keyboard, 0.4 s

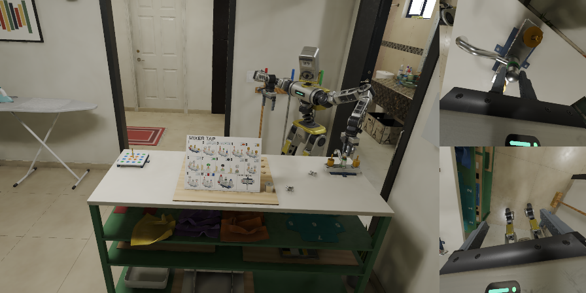R 384 665 2053, 0 100 0, -42 0 91, 110. L 812 794 1571, 0 100 0, 29 0 -96, 27. Base. Camera 927, 1 44 90, 100 -3 0

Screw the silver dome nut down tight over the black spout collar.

L> a3 f9 s2 x12
